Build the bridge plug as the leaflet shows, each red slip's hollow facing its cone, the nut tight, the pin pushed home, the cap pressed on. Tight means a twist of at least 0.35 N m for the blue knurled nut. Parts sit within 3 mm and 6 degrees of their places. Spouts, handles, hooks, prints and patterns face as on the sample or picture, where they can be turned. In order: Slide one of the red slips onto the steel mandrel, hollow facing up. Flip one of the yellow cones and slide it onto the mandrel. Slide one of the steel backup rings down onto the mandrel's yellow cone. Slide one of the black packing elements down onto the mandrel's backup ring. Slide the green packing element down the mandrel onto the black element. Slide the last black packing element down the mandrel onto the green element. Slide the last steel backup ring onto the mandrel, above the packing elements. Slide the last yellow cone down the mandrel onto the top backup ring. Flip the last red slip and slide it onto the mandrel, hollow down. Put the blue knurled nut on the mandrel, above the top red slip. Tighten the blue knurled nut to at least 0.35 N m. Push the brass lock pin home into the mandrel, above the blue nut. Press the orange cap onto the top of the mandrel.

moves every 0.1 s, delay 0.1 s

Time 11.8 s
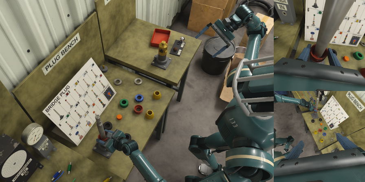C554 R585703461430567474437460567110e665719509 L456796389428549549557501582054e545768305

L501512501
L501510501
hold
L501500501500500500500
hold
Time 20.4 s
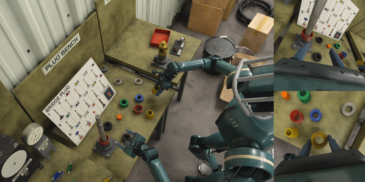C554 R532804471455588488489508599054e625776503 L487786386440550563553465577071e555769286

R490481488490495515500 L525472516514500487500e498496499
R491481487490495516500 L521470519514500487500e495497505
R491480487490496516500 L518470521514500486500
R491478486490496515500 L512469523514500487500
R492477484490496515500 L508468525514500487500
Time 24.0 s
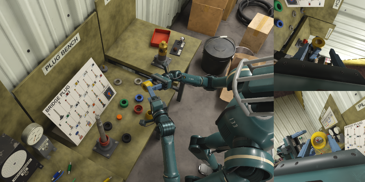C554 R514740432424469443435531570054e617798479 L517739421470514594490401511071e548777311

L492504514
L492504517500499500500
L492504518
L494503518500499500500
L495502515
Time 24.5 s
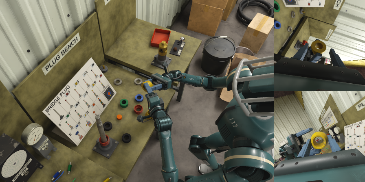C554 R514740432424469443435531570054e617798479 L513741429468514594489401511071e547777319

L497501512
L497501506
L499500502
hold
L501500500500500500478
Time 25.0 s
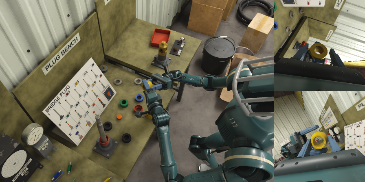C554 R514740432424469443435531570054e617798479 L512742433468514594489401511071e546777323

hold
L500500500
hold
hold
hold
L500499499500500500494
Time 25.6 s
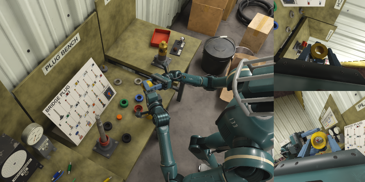C554 R514740432424468443435531570054e617798479 L512742433468514594489401511054e546777323

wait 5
R501500500
hold
hold
R501500500500500500514
hold
hold
hold
hold
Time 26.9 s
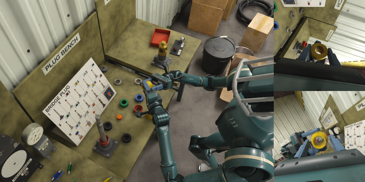C554 R514740432424468443435531570068e617798479 L512742433468515594489401512054e546777322

hold
R503502502e503503497
R507503505
R515506511
R521508515
R523509518
R522508517 L500499500500500501500
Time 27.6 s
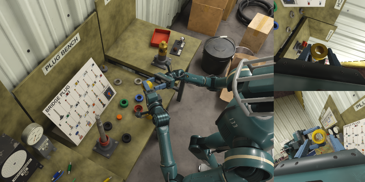C554 R521743437424469443435531570068e627800480 L512742433468514594489401512054e546777322

R517507513 L498499498499500502500
R511504507 L496499495497500504500e496492492
R505502503 L493498489494500507500
L490498485492501509500
L487498481490501512500
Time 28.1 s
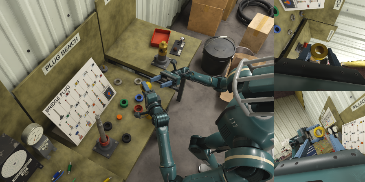C554 R528746442424469443435530570068e634801480 L510742430467518593497402518054e544772318

L484497479488500514500
L484497477487500514500
L484498477487500514500
L483499477487500514500
L483498477488500514500
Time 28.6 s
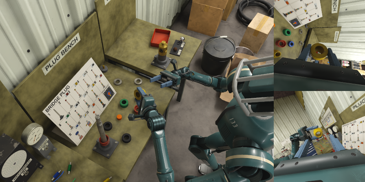C554 R528746442424469443435531570068e634801479 L501741418462530588521410539054e541762308

L483498476488500514500
L482498476487500514500
L482498476487500514500
L482497476487500514500
L482498475487500514500
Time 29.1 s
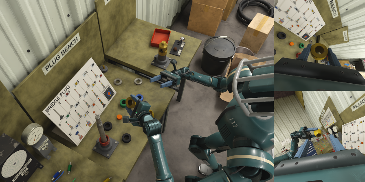C554 R528746442424469443435531570068e634801479 L492740406453539580542430558054e541755301

L482497475487500515500
L483498475488500515500
L482497475488499514500e504488485
L482498475487499514500
L482496476487500514500
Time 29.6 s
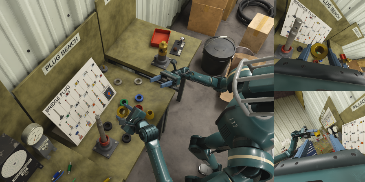C554 R528746442424469443435531570068e634801479 L483739393442543570556458572054e543749294

L483497476487500514500
L482496475487500514500
L484497477488500513500
L486497480490500512500
L491497487493500508500
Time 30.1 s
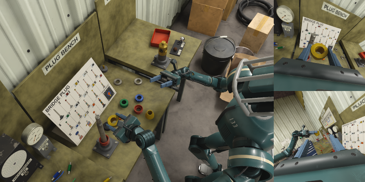C554 R528746442424469443435531570068e634801480 L474738380432543560562491578054e545746288

L494497492496499505500
L497498496
L499499498499500502500
hold
hold
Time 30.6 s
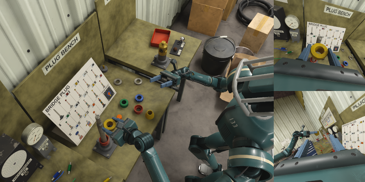C554 R528746442424469443435531570068e634801480 L471737377429541557562500578054e546746288

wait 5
L501499501
hold
hold
hold
L499494501
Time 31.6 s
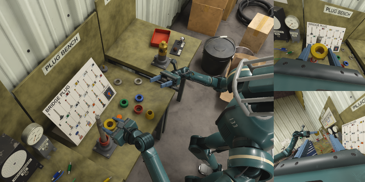C554 R528746442424469443435531570068e634801480 L471738377429541557562500578054e546746288

L497487503
L491478507500500499500
L485475511
L477479517
L472488521
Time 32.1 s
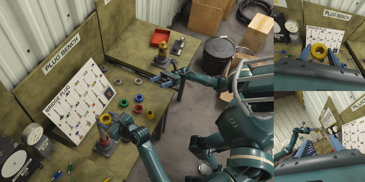C554 R528746442424469443435531570068e634801480 L465728382430542557563499578054e541741296

L474498520
L480506515
L489515507
L496522502
L500526500
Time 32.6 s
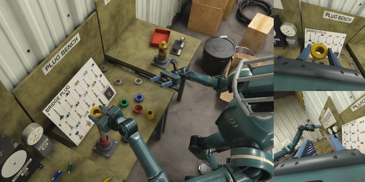C554 R528746442424469443435531570068e634801480 L456733389429542557562499578054e538742305

L501526500
L501526500
L501527500
L500532500e504512494
L500537500
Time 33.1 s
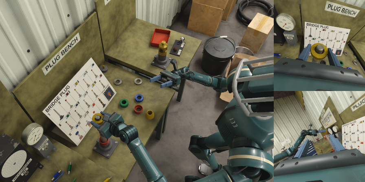C554 R528746442424469443435531570068e634801480 L456749389429542557562500578054e539749302

L501540501
L501541500
L501541500
L501541501
L501542501
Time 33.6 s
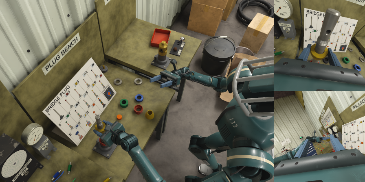C554 R528746442424469443435531570068e634801480 L456771388429542556562500578054e543759301

L501541501
L501539501
L501535501
L501528501
L501519501
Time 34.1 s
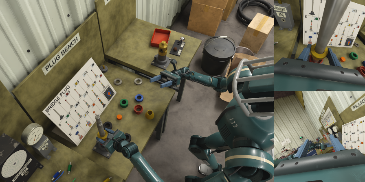C554 R528746442424469443435531570068e634801480 L456790388429542556562500578054e546769302

L501512501
L501509501
L501505501e499498500
Le498496499
hold
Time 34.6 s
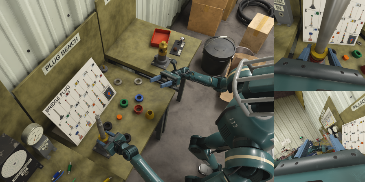C554 R528746442424469443435530570068e634801480 L456795388429542556562500578054e546770303

hold
L501499501500501500515
hold
hold
hold
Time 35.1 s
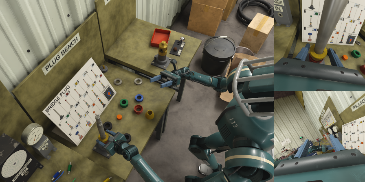C554 R528746442424468443435530570068e634801480 L456795389429542557563500578069e546769303

L499501499
hold
hold
hold
L503500498
L507499494
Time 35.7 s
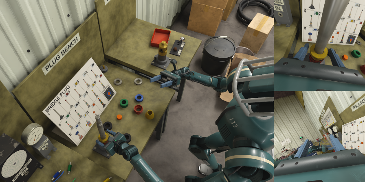C554 R528746442424469443435531570068e634801480 L457795389429542557563500578069e546769302

L514498488
L520497484
L523496482
L522497483
L517497487
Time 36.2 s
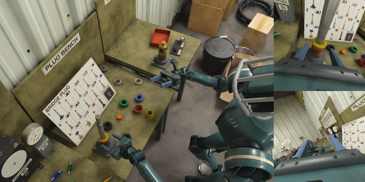C554 R528746442424469443435530570068e634801480 L466793381429542557563500578069e552771291

L511499492500500499500
L505499496
hold
hold
hold
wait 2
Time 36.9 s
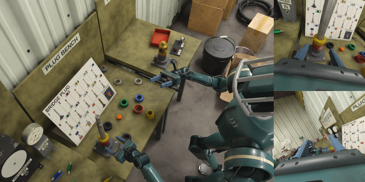C554 R528746442424469443435531570068e634801480 L469793378430543557563500578069e554771288

L499501500
hold
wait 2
Re501496505
Re504489515
Re505484523
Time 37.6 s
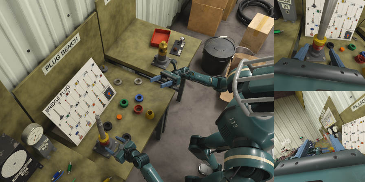C554 R528745442424468443435530570068e635799482 L469793378430543557563500578069e554771289

R500501501e505482524
Re504483521
R500501501
hold
hold
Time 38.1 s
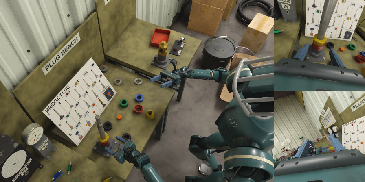C554 R528746442424468443435530570068e636793490 L469793378430543557563500578069e554771289

hold
R500503503500502498504
R500506507501504497500
R499512514501508495500
R499519521502512493500
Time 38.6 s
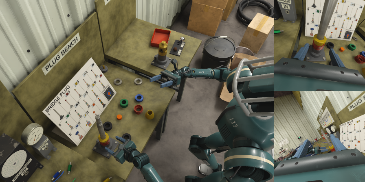C554 R528748445419472448441532574072e639790494 L469793378430543557563500578069e554771289

R498523525503514491500
R498525527503515490500
R497526530503516489500
R497527533503517489500
R496528532503517489500
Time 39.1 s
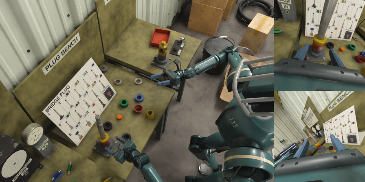C554 R526761459405490471469537588072e644761511 L469793378430543557563500578069e554771289

R495529529504517489500
R493529528504516488500
R491529527504516488500
R489529526504515487500
R489530525504515487500
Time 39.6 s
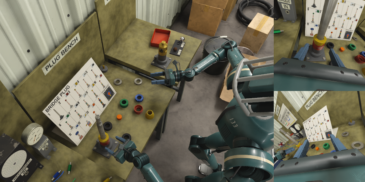C554 R522776474401511499503534594072e640758513 L469793378430543557563500578069e554771289

R488530525504515487500
R488530524504515487500
R488529523505514487500
R488529523505514487500
R488529523505514487500
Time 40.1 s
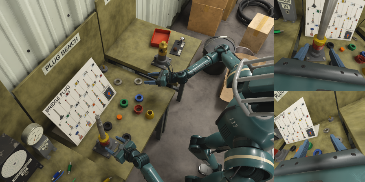C554 R516791486409533527535522591072e630764510 L469793378430543557563500578069e554771289

R488529523505514487500
R487531523505514487500
R486533524505513488500
R485535522505511490500
R485534520504508492500
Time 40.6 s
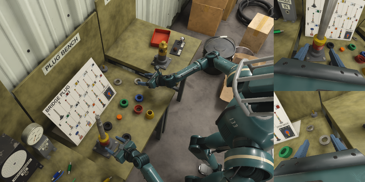C554 R508809499428548550558504581072e616772503 L469793378430543557563500578069e554771289

R489526513502505495500
R493515508
R497507503
R498504501
hold
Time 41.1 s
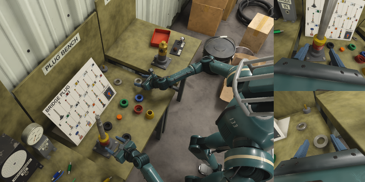C554 R505817503432550554562500578072e611775499 L469793378430543557563500578069e554771289

hold
hold
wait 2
R498502504500500500493
R496504507
R494507507
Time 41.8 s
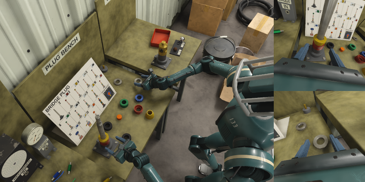C554 R504818504432550553562500578065e611775499 L469793378430543557563500578069e554771289

R495508505501500500500
R497506502
hold
hold
R500500500500500500485
hold
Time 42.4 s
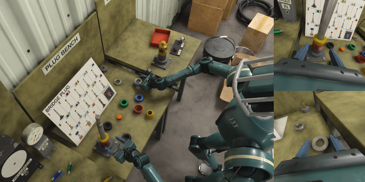C554 R502820505432550554562500578065e610776498 L469793378430543557563500578069e554771289

hold
hold
hold
hold
R500495500500500500495 L503497496
R500489500 L508495491499499499500
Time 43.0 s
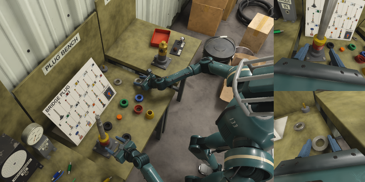C554 R502820505432550554562500579054e610776498 L469793378430543557563500578069e554771288

R500477500 L514493482499499498500
R501468499500499500500 L518492477498499497500
R503461494499497500500 L515493478
R506459488499494500500 L511496486499499499500
R509462482500490499500 L506500493
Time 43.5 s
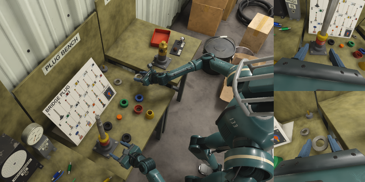C554 R504803503430550550558500581054e612769503 L477789368430546554561500579069e560767279

R511466477500486499500
R513473472500484499500
R514479470500484499500
R514486472500485499500
R512490477499487499500
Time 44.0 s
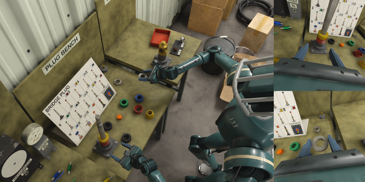C554 R510790489420551530535499594054e620761509 L477789368430546554561500579069e560767278

R508494484499491499500
R505496490500494499500
R502498495
hold
hold
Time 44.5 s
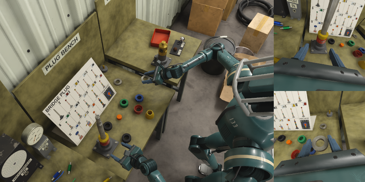C554 R513788484418552522525499597054e623759510 L477789368430546554561500579069e560767278

hold
R500498500 L500498500e498495500
R500493500e500491501 L500493500e498490500
R500486500e500484501 L500486500e499485500
R500480500e501479501 L500480500e500481500
R501476499e501478500 L500475500e499478500
R500473500e500477501 L500473500e499477500
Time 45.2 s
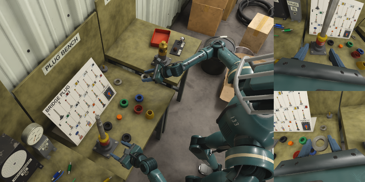C554 R513781484418552522525499597054e623751511 L477783368430546554561500579069e560758278

R500477500e500479500 L500477500e499479500
R500480500e501480500 L500480500e500480500
R500480500e501480500 L500481500e500480500
R500479500e500479500 L500480500e500479500
R500479500e500479500 L500480500e500479500
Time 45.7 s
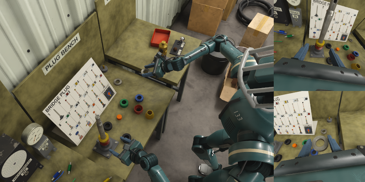C554 R513769484418552522525499597054e623740511 L477771368430546554561500579069e559747278

R500479500e501478500 L500479500e500479500
R500479500e501478500 L500479500e500479500
R500478500e501478500 L500478500e500478500
R500478500e501478500 L500479500e500478500
R500482499e501479500 L500482500e501479500
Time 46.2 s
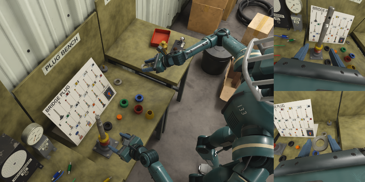C554 R513758484418552522525499597054e623728511 L477760368430546554561500579069e560736278

R500489499e501485500 L500489500e501485501
hold
hold
hold
hold
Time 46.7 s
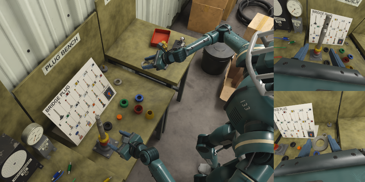C554 R513754484418552522525499597054e623725511 L477756368430546554561500579069e560732278

hold
B502500501
B509501507
B522502516
B537504526
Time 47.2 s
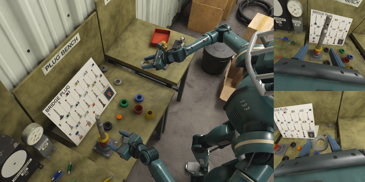C554 R510754483417552521524499597054e616725511 L475755366429546553560500580069e558732277

L498502499500500499500 B549506535
R498501500 B557507541
B562508545
B562508545
B560507543
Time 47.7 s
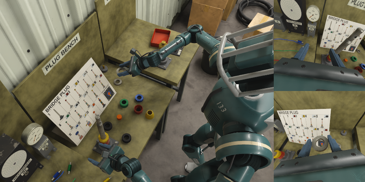C554 R469754466415552510510499599054e568725508 L451756346423547543548499588069e545732268

L500500500 B554506539
B544505532
B532504524
B518502513
hold
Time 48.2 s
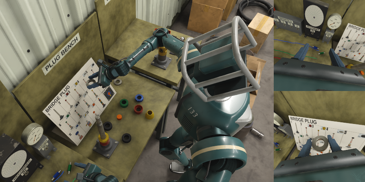C554 R435754448415553499498499600054e533725503 L432756326418547534538499593069e536732262

hold
hold
hold
hold
hold
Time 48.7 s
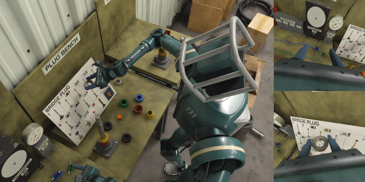C554 R435754447415552499498499600054e534725503 L432756326418547533537499593069e536732262

hold
R503498496500498500500
R506496490500495501500
R511491481499491502500
R516488473498487502500
R520485466498483502500
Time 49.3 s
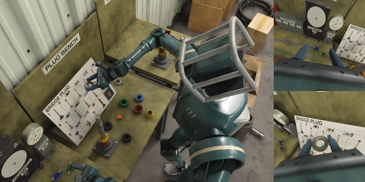C554 R439752442414551491489499599054e535723504 L432756326418547533537499593069e536732262

R522484463499481502500
R523484461499481502500
R523484461499481502500
R524484461499480501500
R524485462500480500500
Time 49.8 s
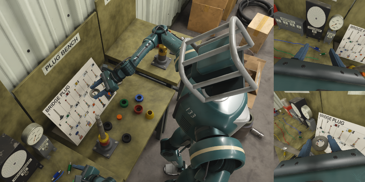C554 R450743422420547462457500590054e536720505 L432756326418547533537499593069e536732262

R525485463500481500500
R527485464500481499500
R528485468500482499500
R526487473501484499500
R519491482501489499500
